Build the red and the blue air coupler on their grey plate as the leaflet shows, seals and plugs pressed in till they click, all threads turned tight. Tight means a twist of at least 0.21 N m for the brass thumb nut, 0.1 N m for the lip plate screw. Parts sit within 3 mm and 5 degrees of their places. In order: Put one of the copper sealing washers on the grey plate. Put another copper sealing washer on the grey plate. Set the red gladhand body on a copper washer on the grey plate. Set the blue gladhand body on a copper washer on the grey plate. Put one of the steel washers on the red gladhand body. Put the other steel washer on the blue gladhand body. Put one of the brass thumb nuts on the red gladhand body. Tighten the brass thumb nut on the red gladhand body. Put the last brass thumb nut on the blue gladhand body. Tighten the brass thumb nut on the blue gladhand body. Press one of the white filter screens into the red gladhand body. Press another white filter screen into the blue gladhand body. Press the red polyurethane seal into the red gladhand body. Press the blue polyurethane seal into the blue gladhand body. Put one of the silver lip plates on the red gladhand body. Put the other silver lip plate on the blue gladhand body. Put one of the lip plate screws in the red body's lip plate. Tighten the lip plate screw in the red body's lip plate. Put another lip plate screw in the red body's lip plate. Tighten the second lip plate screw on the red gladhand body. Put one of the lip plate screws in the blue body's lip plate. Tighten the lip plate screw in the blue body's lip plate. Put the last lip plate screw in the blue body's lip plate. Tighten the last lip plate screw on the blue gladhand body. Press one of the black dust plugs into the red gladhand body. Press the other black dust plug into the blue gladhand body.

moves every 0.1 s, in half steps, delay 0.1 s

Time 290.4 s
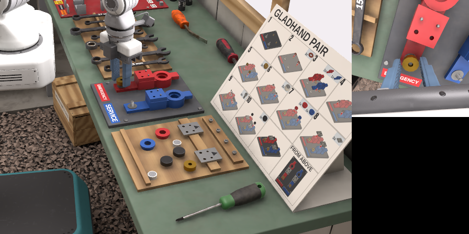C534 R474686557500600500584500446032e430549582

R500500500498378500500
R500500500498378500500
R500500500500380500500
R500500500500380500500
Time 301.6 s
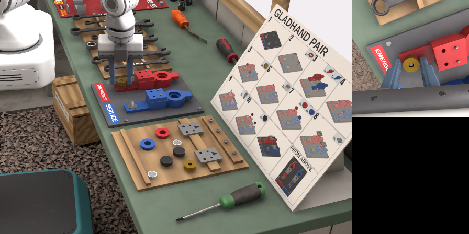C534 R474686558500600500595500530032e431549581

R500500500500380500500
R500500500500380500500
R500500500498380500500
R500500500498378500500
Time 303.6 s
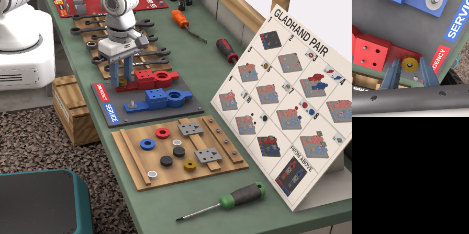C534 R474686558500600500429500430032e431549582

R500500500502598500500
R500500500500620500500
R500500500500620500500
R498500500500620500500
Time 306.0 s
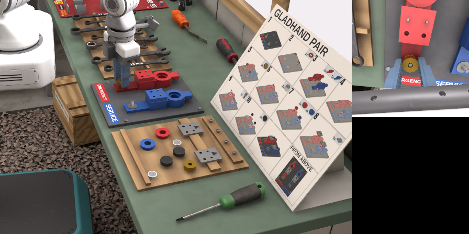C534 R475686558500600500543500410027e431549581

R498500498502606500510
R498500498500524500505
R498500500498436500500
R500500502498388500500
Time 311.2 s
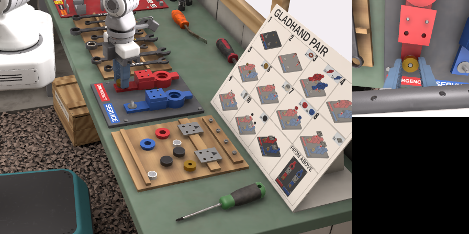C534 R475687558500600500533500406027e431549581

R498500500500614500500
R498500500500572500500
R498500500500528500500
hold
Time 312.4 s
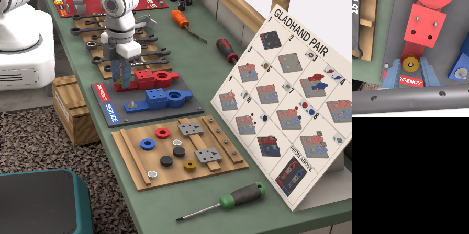C534 R474687558500600500578500438032e431549581

R500500500498390500500
R500500500498388500500
R500500500500404500488
R500500500500478500500
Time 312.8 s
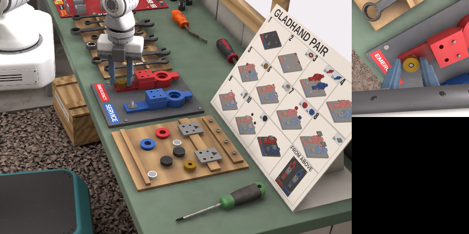C534 R474687558500600500600500510030e431549581

R500500500500560500500
R498500500500602500500
R498500500502612500500
R498500500502614500500
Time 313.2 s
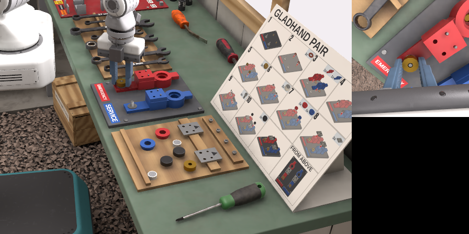C534 R475687558500600500589500455027e431549581

R498500500502608500504
R498500500500582500500
R498500500500554500504
R498500500500542500500
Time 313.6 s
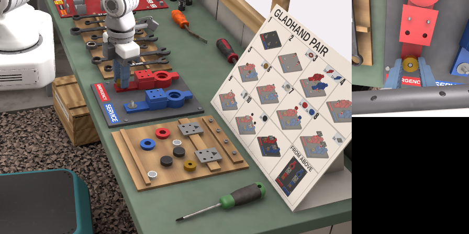C534 R474687558500600500551500414026e431549581

R500500500500486500500
hold
hold
hold
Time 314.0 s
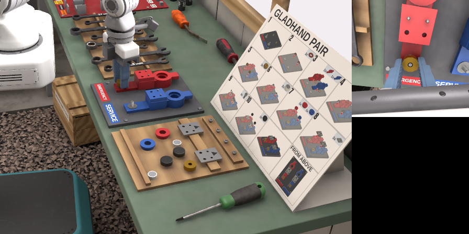C534 R474687557500600500554500416025e431549581

hold
R500500500500500500510
R500500500500500500507
hold
hold
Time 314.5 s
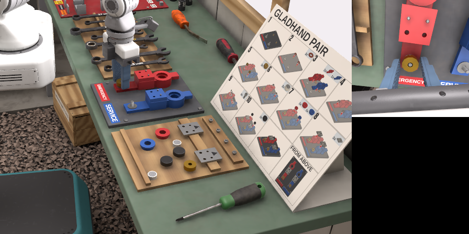C534 R474687558500600500554500416032e431549581

R500498500500498500500
R500498500500492500500
R500498502500488500500
R500500502500488500500
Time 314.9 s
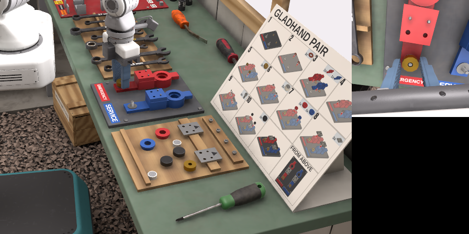C534 R474687558500600500558500418032e431549581

R500500500500490500486
hold
hold
hold
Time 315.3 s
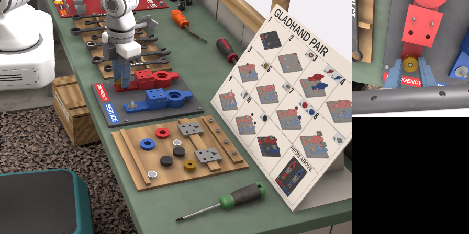C534 R474687558500600500561500421026e431549581

R500500500500514500500
R500500500500544500500
R500500500500570500504
R500500500500582500500
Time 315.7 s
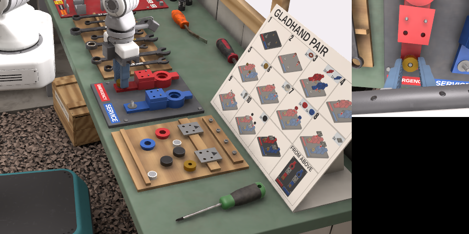C534 R474687558500600500539500408026e431549581

R500500500500584500500
R500500500500582500500
R500500500500568500490
R500500500500538500500
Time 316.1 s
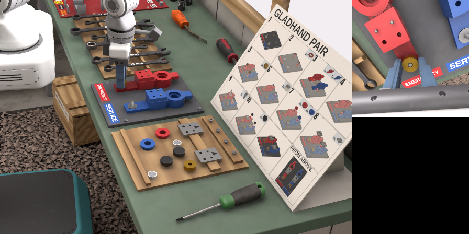C534 R474687558500600500484500401027e431549581

hold
hold
R500498500500498500504
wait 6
R500496500500500500510
R500496500500500500508
hold
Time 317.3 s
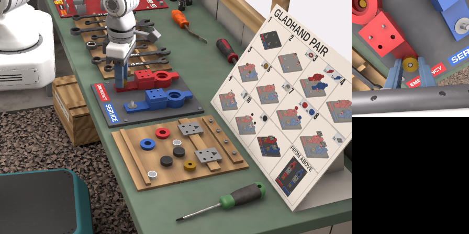C534 R474687558500600500478500402026e431549581

hold
hold
hold
R500494500
R498482500
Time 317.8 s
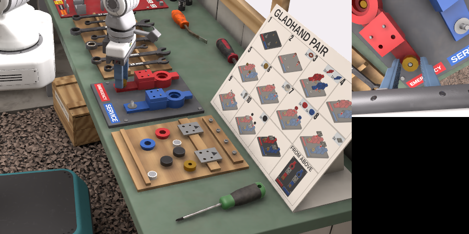C534 R474686558500600500479500402034e431549582

R501468496500496500500
R507454484500490500500
R515456472500476500500
R519470463500450500500
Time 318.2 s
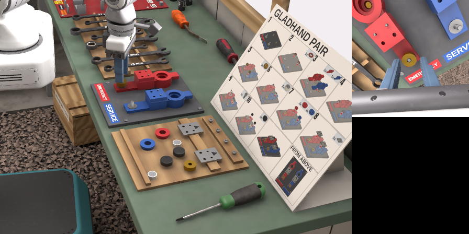C534 R475680556500600500482500402034e427547583

R523486456500430500500
R528496449500422500500
R531500442500422500500
R530500440500422500500
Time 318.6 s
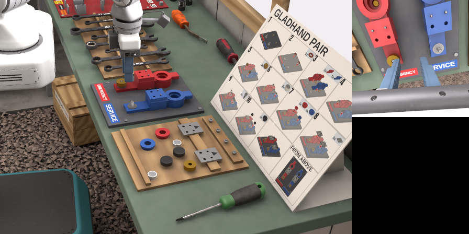C534 R480676548500600500526500403034e427548580

R530500440498420500500
R531500442498420500500
R533500442500420500500
R530500440500420500500
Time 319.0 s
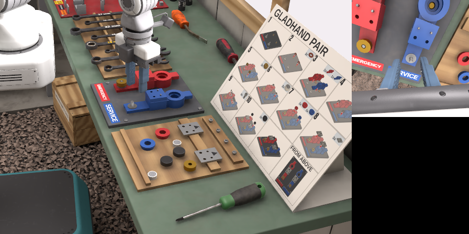C534 R487676534500600500579500439034e434553572

R530500440500420500500
R531500442498420500500
R533500442498420500500
R532500440500420500500
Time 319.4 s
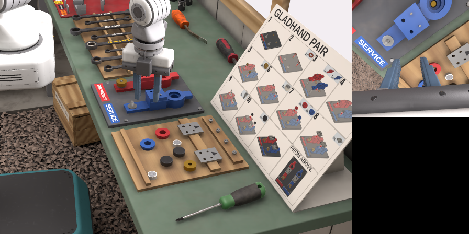C534 R494676521500600500600500492034e439558565

R530498440500422500500
R531500442500422498500
R531500442500420498500
R530500440500420500500
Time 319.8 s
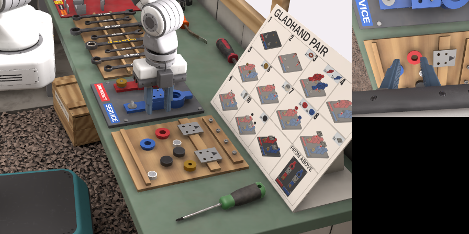C534 R501676509500600501588500547034e444565558

R530500440498420500500
R531500442498420500500
R531498442500420500500
R531500442500420500500
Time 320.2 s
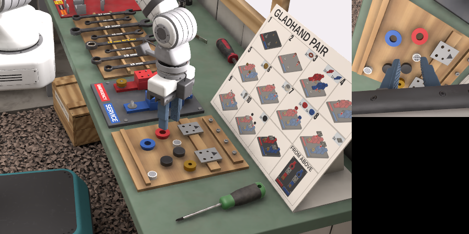C534 R506676498500600500554500584034e448570552

R531502442500420500500
R530502447498422498500
R526508451500428498500
R522516459500440500500
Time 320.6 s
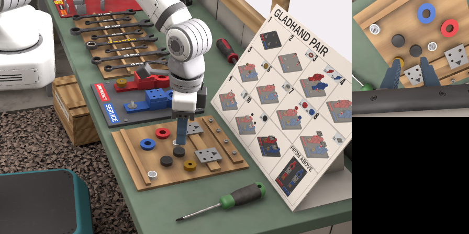C534 R514677485500600500492500600034e453582543

R516528468498458500500
R510540481498480500500
R505540493
R502524498
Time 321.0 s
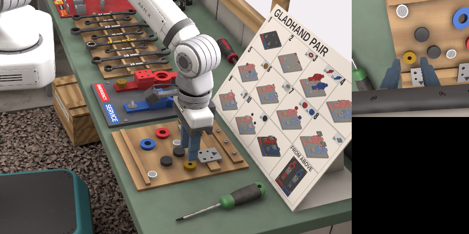C534 R516683479499600500467500595034e456590540

R500508500500500498500
hold
hold
hold
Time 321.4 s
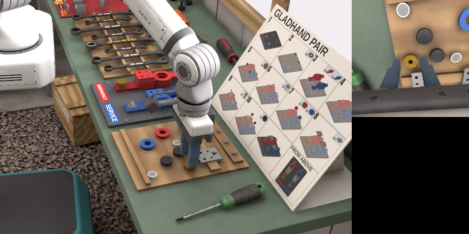C534 R517686479500600500467500595034e456590539

R502508502
R504514501
R504518501
R502516502
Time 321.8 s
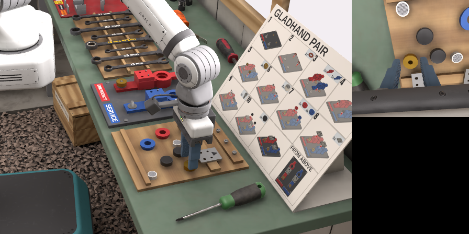C534 R517687479500600500467500595034e457591539

R500514502
R500512500
R500508500
hold
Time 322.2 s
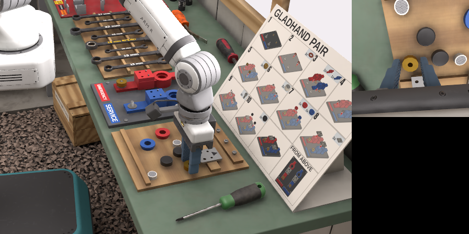C534 R517690479500600500467500595034e457592539

hold
R500498500500500500480
hold
hold
hold
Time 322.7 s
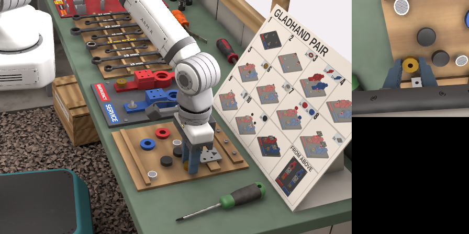C534 R517691479500600500467500595027e457592539

hold
hold
R500488500
R498472500
R494442509
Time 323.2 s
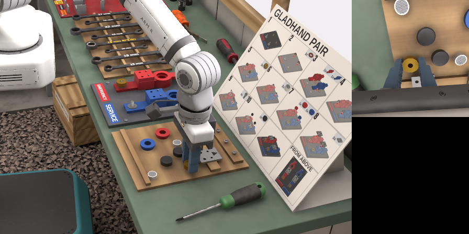C534 R517688479500600500467500595026e457591539

R485422524
R467434554
R450462580
R440486594
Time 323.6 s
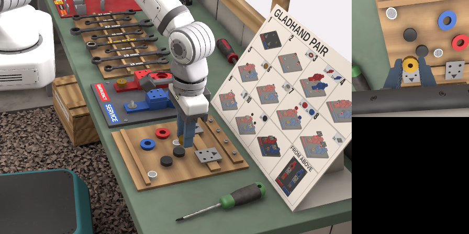C534 R511676489500600500467500595026e450576548

R439494597
R439500597
R439500597502500502500
R437498597
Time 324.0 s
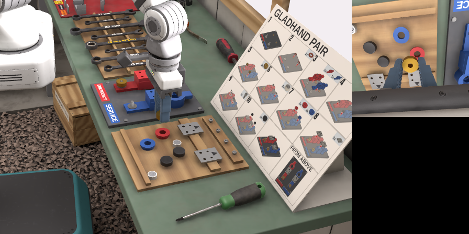C534 R498675510500600500467500595026e441562560

R439498597
R439504597
R443512590
R460526564
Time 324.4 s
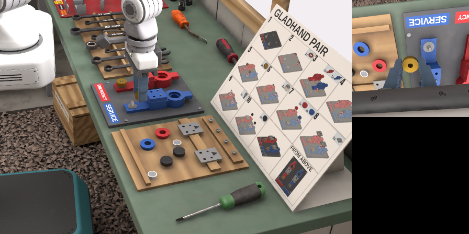C534 R487676528500600500467500595026e435554569

R480536533
R494530509
R500516502
hold
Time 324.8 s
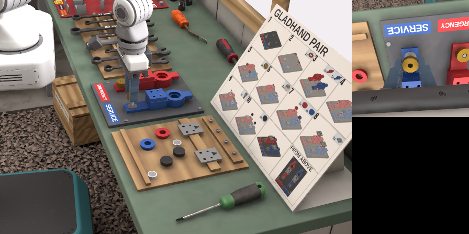C534 R483682534500600501467499595026e434553571

R500500500
hold
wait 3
R500502500
R502504500
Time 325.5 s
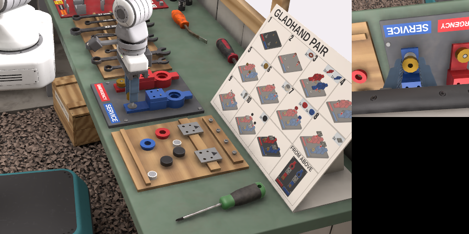C534 R483682534500600501467499595026e434553571

R502506500
R500508500
R500512500
R500512500
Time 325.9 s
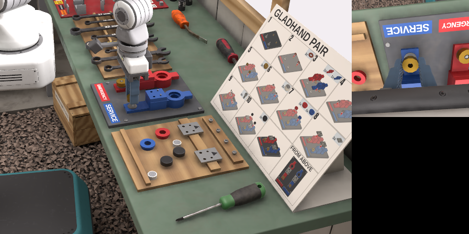C534 R483684534500600501467499595026e435554570

R500512500
hold
R500502500
hold
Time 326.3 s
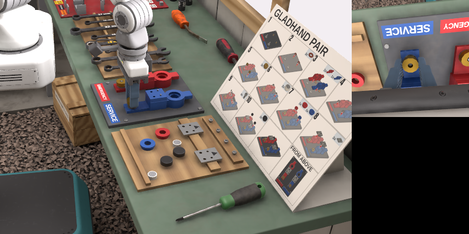C534 R483686534500600501467499595026e436555569

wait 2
R500500500500546500504
R500500500500594500500
R500500500500616500500
R500500498500618500500
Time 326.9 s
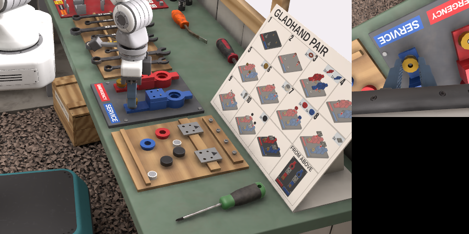C534 R483686534500600500520500598026e436555569

R500500498500618500500
R500500498500618500500
R500500498500618500500
R500500498500618500500
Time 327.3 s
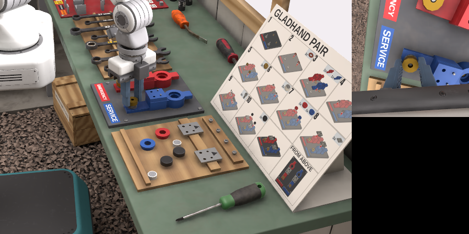C534 R483686534500600500587500549026e436555569

R498500498500618500500
R497500497500618500500
R497500497500618500500
R498500498500618500500
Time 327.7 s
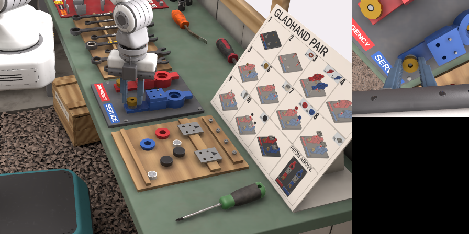C534 R483686534500600501597500477026e436555570

R498500498500618500500
R498500500500616500500
R498500500500616500500
R498500500500618500500
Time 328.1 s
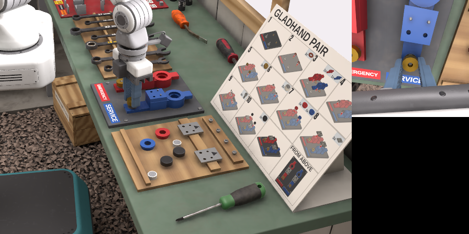C534 R483686534500600500538500407025e436555569

R498500500500618500500
R498500500500602500510
R498500500500522500507
R498500498500436500500
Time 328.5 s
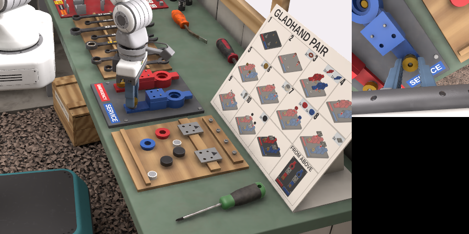C534 R483686534500600500480500402030e436555570

R500498498500390500500
R502498500500380500500
R502500500500378500500
R500500500500378500500
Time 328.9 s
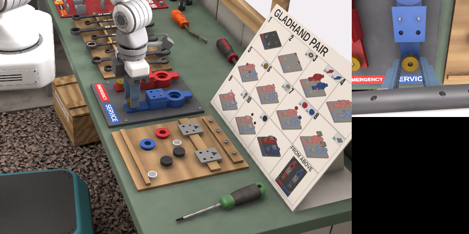C534 R483686534500600500559500419032e436555569

R500500500500378500500
R500500500500380500500
R500500500500380500500
R500500500500380500500
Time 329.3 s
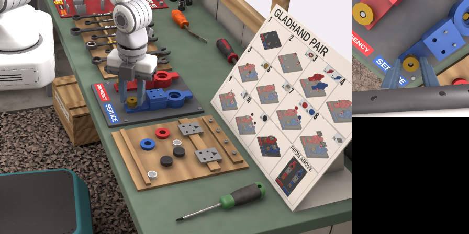C534 R483686534500600500598500482032e436555569

R500500500500378500500
R500500500500378500500
R500500500500380500500
R500500500500380500500
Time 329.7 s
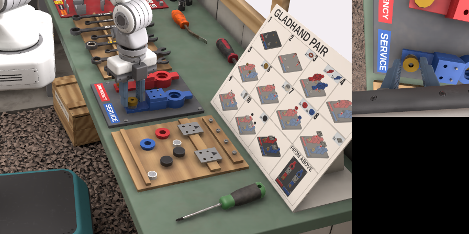C534 R483686534500600501569500572032e436555569

R500498500500380500500
R500498500500378500500
R500500500500378500500
R498500500500380500500
